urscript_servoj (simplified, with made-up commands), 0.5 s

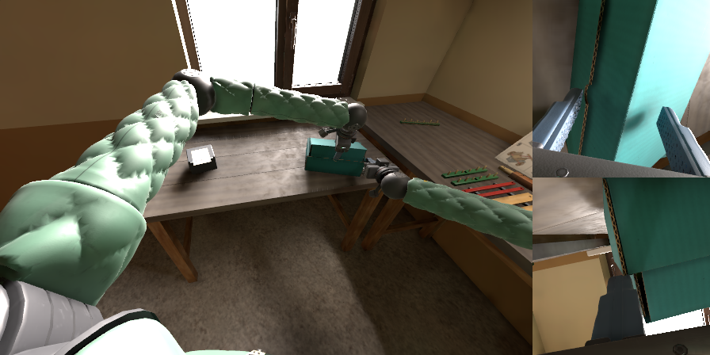R joints 71 52 -92 108 -9 -42 92, 902 -198 96, 93 25 -25, -26 97 0, 0. L joints 94 18 -103 88 67 -72 -9, 909 -61 127, 44 5 -89, 89 8 45, 72. Torso joints 593. Base. Head 17 42. Camera 144 21 608, 70 22 -67, 29 -96 -1
right: servoj([1.2364, 0.9020, -1.6015, 1.8871, -0.1551, -0.7386, 1.6083])
right: rq_move(255)
left: servoj([1.6445, 0.3139, -1.8055, 1.5333, 1.1718, -1.2634, -0.1508])
left: rq_move(88)
set_torso([0.593])
set_base([0.000, 0.000, 0.0000])
set_head([0.2975, 0.7312])

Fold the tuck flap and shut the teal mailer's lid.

right: servoj([1.2401, 0.9032, -1.6032, 1.8892, -0.1482, -0.7402, 1.6037])
right: rq_move(254)
left: servoj([1.6144, 0.2975, -1.7562, 1.4389, 1.4225, -1.3308, -0.3031])
set_torso([0.592])
set_base([0.000, 0.000, 0.0006])
set_head([0.2950, 0.7322])
